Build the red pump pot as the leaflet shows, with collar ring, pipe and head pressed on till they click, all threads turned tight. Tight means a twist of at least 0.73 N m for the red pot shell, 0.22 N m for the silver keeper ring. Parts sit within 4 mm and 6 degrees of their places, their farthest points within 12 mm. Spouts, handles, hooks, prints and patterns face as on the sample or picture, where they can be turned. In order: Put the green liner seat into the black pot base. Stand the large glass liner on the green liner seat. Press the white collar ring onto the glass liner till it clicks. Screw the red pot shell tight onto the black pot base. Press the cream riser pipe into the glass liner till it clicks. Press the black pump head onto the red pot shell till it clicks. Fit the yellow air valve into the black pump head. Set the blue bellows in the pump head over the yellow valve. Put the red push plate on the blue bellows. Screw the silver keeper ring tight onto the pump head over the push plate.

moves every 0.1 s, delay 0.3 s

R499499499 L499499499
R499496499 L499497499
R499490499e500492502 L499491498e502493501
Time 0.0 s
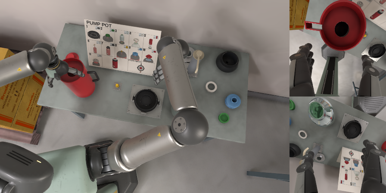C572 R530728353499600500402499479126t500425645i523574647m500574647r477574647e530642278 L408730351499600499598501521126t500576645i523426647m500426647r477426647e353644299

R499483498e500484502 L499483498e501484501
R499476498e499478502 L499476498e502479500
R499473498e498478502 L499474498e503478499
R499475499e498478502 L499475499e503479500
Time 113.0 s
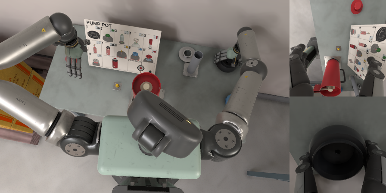C572 R630800407497600501402497522126t500423643i523574646m500576645r477574646e610695342 L427722370500600500527500596126t500587637i523414639m500414639r477414639e380636314

Rt500540510i500480505m500475506r500484505
Ri500480504r500483504
Rt500542509i500474503m500472504r500478503
hold
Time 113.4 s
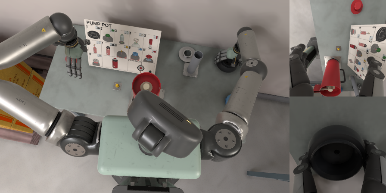C572 R630800407497600501402497522126t500421643i523570647m500574646r477570647e610694342 L427722370500600500527500596126t500587637i523414639m500414639r477414639e380636314

Ri500475503
hold
R500495498
R500491498
R499484498
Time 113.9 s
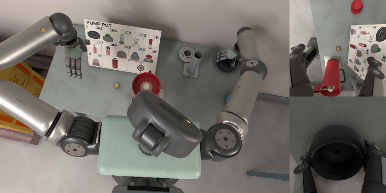C572 R630800407498600501402497522126t500422643i523569646m500573645r477569647e610694342 L427722370500600500527500596126t500587637i523414639m500414639r477414639e380636314

R499477498
R497470496
R494464495
R489459492
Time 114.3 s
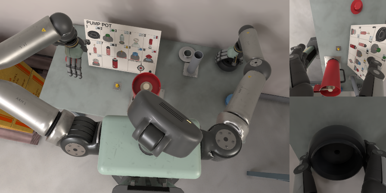C572 R630796407497600501402497522126t500422643i523569646m500573645r477569647e612692341 L427722370500600500527500596126t500587637i523414639m500414639r477414639e380636314

R484457488e516470486
R478456485e515471485
R472457482e514474484
R468460480
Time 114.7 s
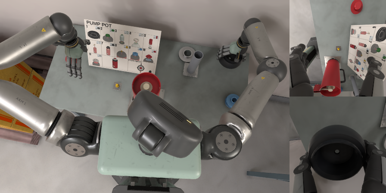C572 R627780405498600501402497522126t500422643i523569646m500573645r477569647e620681336 L427722370500600500527500596126t500587637i523414639m500414639r477414639e380636314

R466464478499499500500e508478487
R463467477e505479490
R461469477e502476491
R460472476m500472505r500480503e500478493
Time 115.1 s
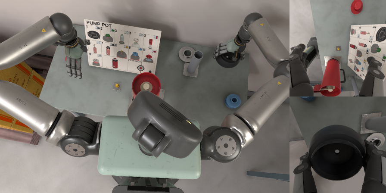C572 R615762398498600502402498521126t500422643i523569646m500573645r477569647e628670328 L427722370500600500527500596126t500587637i523414639m500414639r477414639e380637314

R459474475e497478495
R458476475e495478497
R458477476500499501500e493481500
R457477476e490478501
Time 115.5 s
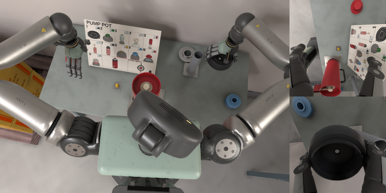C572 R598750387498600501402498521126t500422643i523569646m500573645r477569646e630660322 L427722370500600500527500596126t500587637i523414639m500414639r477414639e380636314

R456478476e487479504
R455479477e486483507
R455480478e482480508
R454482478e477475508
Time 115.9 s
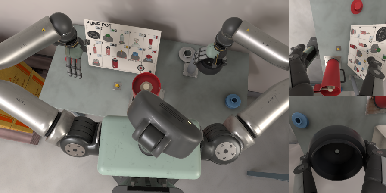C572 R580740377498600501402498520126t500422643i523569646m500573645r477569646e628650321 L427722370500600500527500596126t500587637i523414639m500414639r477414639e380636314

R454483478e476479510
R453484479500499500500e475484513
R452485480e472486515
R451486481e469487516
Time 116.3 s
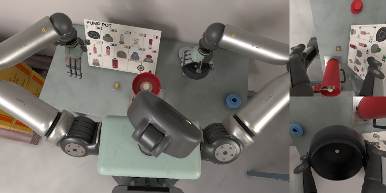C572 R562733368498600501402498520126t500422643i523569646m500573645r477569646e620641323 L427722370500600500527500596126t500587637i523414639m500414639r477414639e380636314

R451488482e467488516
R450490482e464490516
R451491483e463491515
R453493483e462492513
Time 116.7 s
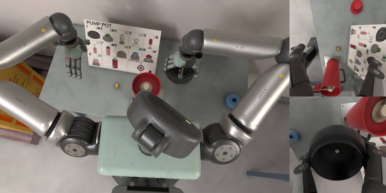C572 R539726358498600501402498519126t500422643i523569646m500573645r477569646e608634329 L427722370500600500527500596126t500587637i523414639m500414639r477414639e380636314

R456494484e463494511
R462497486500499501500e467497510
R468499488e471499508
R476503491
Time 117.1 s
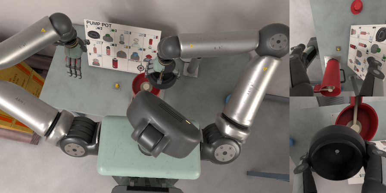C572 R518723351499600501402498519126t500422643i523569646m500573645r477569646e591629335 L427722370500600500527500596126t500587637i523414639m500414639r477414639e380636314

R483505493
R490506496
R497506498
R500504498
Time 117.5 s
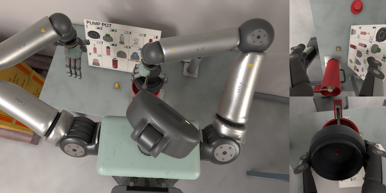C572 R504724347498600500402498518126t500422643i523569646m500573645r477569646e578628339 L427722370500600500527500596126t500587637i523414639m500414639r477414639e380636314

hold
hold
hold
hold
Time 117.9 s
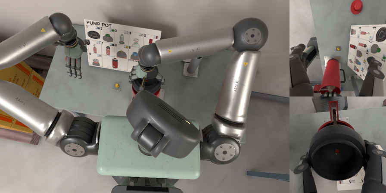C572 R502726346498600500402498518126t500422643i523569646m500573645r477569646e575630340 L427722370500600500527500596126t500587637i523414639m500414639r477414639e380636314

hold
R503499500
hold
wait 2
R500502496
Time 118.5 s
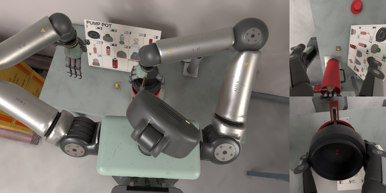C572 R503726346498600500402498518126t500422643i523569646m500573645r477569646e575630340 L427722370500600500527500596126t500587637i523414639m500414639r477414639e380636314

R500506493
R499510492
R499512492500500499500i500475504r500481503
R500512494
R501510498
